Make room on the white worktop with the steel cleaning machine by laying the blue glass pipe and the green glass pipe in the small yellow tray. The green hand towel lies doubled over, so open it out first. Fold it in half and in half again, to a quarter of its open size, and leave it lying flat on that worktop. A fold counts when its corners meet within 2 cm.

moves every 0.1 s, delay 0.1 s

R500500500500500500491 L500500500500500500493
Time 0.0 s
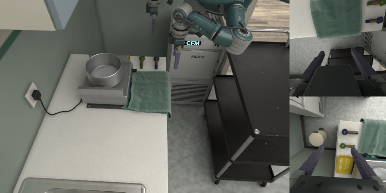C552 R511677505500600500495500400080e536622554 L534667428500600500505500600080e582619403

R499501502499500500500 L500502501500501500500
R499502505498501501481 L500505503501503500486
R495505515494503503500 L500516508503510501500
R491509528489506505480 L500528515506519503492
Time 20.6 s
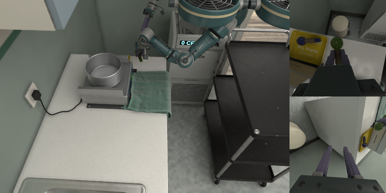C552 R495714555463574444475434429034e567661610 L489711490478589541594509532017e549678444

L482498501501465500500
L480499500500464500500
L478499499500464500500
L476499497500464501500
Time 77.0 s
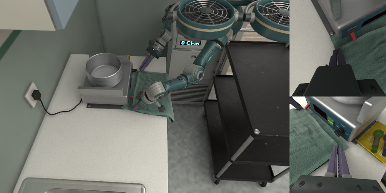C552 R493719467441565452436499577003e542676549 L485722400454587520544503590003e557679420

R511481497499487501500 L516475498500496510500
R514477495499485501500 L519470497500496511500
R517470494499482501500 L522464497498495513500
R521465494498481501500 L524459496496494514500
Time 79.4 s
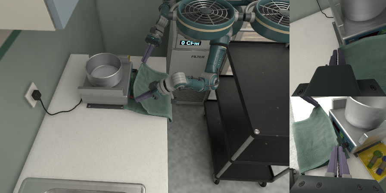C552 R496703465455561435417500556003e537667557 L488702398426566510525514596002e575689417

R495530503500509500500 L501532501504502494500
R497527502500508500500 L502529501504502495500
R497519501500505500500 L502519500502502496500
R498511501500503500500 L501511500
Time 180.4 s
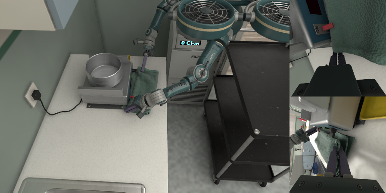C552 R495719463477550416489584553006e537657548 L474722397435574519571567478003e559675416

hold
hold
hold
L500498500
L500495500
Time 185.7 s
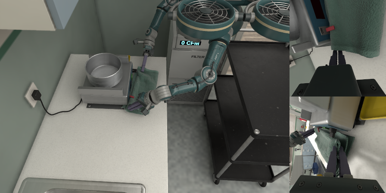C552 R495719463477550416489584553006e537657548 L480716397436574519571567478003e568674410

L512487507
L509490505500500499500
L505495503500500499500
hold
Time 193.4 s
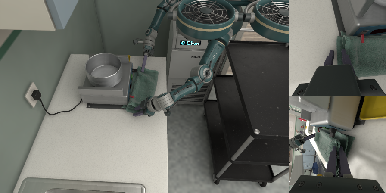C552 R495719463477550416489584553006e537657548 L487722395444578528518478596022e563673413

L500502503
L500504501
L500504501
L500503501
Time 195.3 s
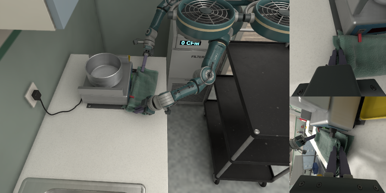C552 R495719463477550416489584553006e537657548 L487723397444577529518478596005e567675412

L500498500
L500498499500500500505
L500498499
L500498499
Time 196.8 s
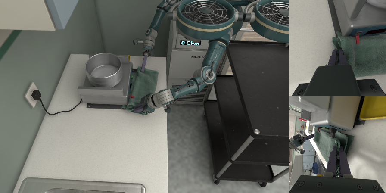C552 R495719463477550416489584553006e537657548 L487720397444579527519480596006e567674411

L500491501497502500500
L499491501497502500500
L500493501497501499500
L499495501
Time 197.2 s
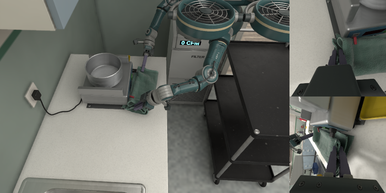C552 R495719463477550416489584553006e537657548 L487717398445580525521484596006e568672410

hold
hold
L500500500
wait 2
L500502500
L499505499
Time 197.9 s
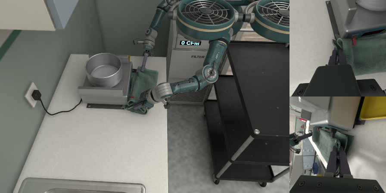C552 R495719463477550416489584553006e537657548 L486715398446581524522486597006e568671410

L498509500
L498512500
L498513500499500500500
L498512499
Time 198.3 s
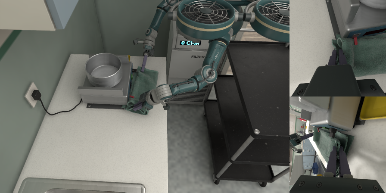C552 R495719463477550416489584553006e537657548 L486718398446581524522486597006e567673411

L499509499
L500507500
L502505500
L503503499
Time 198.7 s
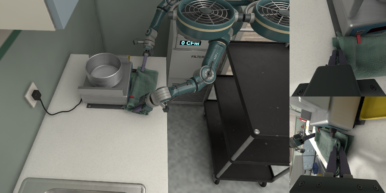C552 R495719463477550416489584553006e537657548 L486722398446581523522487597006e566674411

L506501498
L507501498
L508501498
L508501498
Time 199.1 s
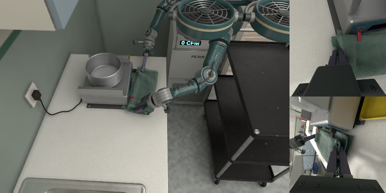C552 R495719463477550416489584553006e537657548 L487723397446581523522487597006e568674411

L509501498
L508500499
L508500499
L507500498
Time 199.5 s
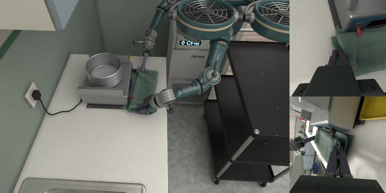C552 R495719463477550416489584553006e537657548 L490723396446581523522487597006e572674409

L505498499
L502496500
L500496500
L500497500
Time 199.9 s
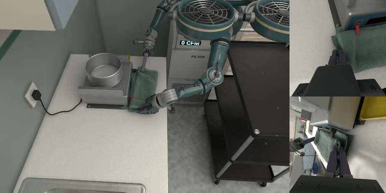C552 R495719463477550416489584553006e537657548 L492722396446581523522487597006e574673408

L500498500
hold
hold
hold
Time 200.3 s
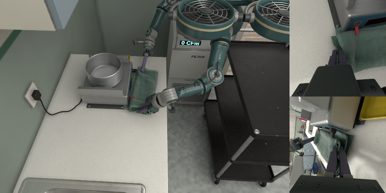C552 R495719463477550416489584553006e537657548 L492721396446581523522487597006e574673408

L500498501500501501500
L500495501500501503500
L500493501499501505500
L500491501499501507500
L499490501499501507500
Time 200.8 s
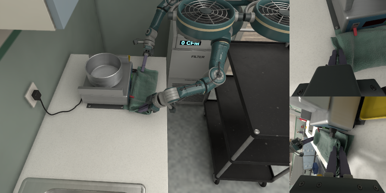C552 R495719463477550416489584553006e537657548 L492719396442578523524488596006e576673407

L499491502499501507500
L496494502
L493497502500500502500
L490499502
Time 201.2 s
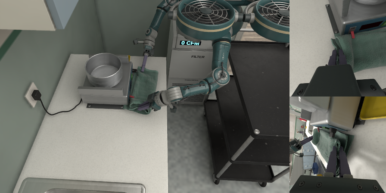C552 R495719463477550416489584553006e537657548 L491716397437574523525491596006e580673407

L490501501
L490502501
L490501501
L492503501500500498500
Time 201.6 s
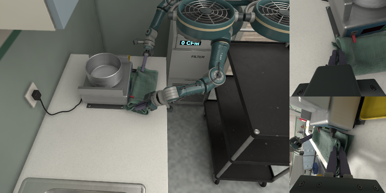C552 R495719463477550416489584553006e537657548 L488716398437574523525491596006e576673408

L495506500500499496500
L497508499501499494500
L498509500501498492500
L499507500501499493500
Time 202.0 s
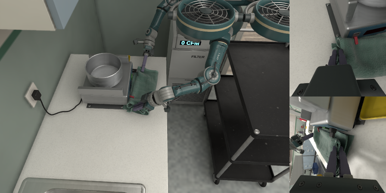C552 R495719463477550416489584553006e537657548 L486718398440577523524490596006e571674409

L499505500501499495500
L500503500
hold
L500501500500500499500
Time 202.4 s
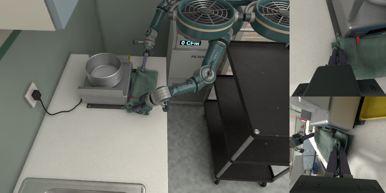C552 R495719463477550416489584553006e537657548 L485720398446580524522486597006e566673411

L500500499
hold
hold
L500501500
L500502500
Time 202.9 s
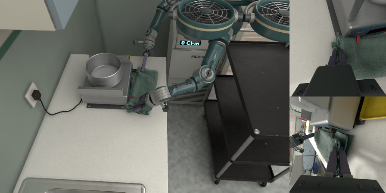C552 R495719463477550416489584553006e537657548 L485720398446581524522486597006e565673411

L500503500
L500504500
L500504500
L500503500500500500514
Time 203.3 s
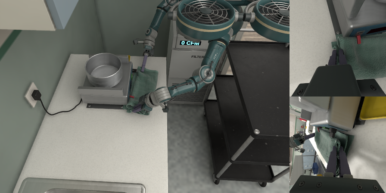C552 R495719463477550416489584553006e537657548 L485721398446581524522486597006e565673412

L500502500
hold
hold
hold
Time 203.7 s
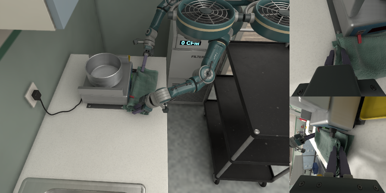C552 R495719463477550416489584553006e537657548 L485722398446581524522486597020e565674412

L499500499
L499500497
L499500495
L500499494
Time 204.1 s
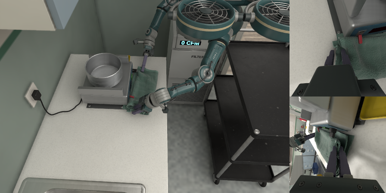C552 R495719463477550416489584553006e537657548 L485722397446581524522486597020e565674412

L500497494499500503500
L499494495499501506500
L500492495499501508500
L500490494498501509500
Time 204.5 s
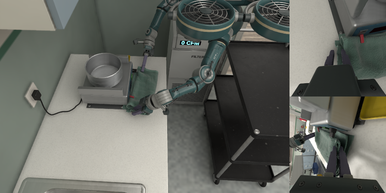C552 R495719463477550416489584553006e537657548 L485721395442578524524488596020e565673412

L499490494494502507500
L496489494491502505500
L493489493489501503500
L493489492488500502500
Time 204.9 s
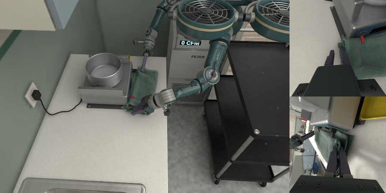C552 R495719463477550416489584553006e537657548 L484717392436575519526499596020e570674410

L495491494489501501500
L496494496492501500500
L498497498496500500500e501495498
hold
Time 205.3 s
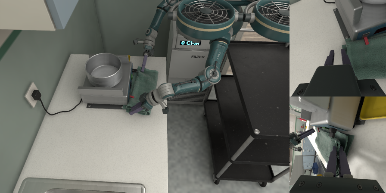C552 R495719463477550416489584553006e537657548 L482714390435576510527511596020e571672409

hold
hold
hold
L497502501500500500493
L493503503500500499488
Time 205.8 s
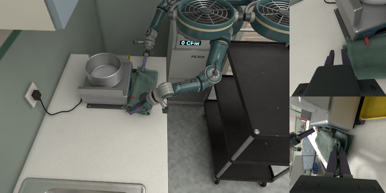C552 R495719463477550416489584553006e537657548 L482713390435576508527512596020e571671408

L488505506
L485506508499500498487
L485508509499500498500
L487508507499500498500
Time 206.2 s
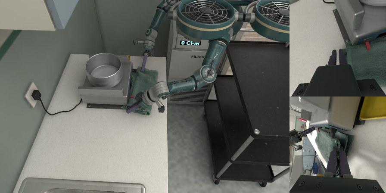C552 R495719463477550416489584553006e537657548 L477716393437577508527512595005e566672411

L492510504
L497511502
L501512501
L501511501
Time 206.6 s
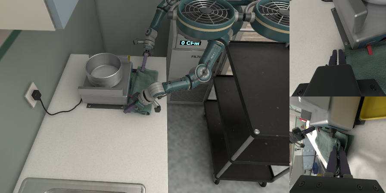C552 R495719463477550416489584553006e537657548 L474719394438578508527513595005e562674414

L500509501501500501500
L498507502501500503500
L496504502501501504500
L494501502501502505500
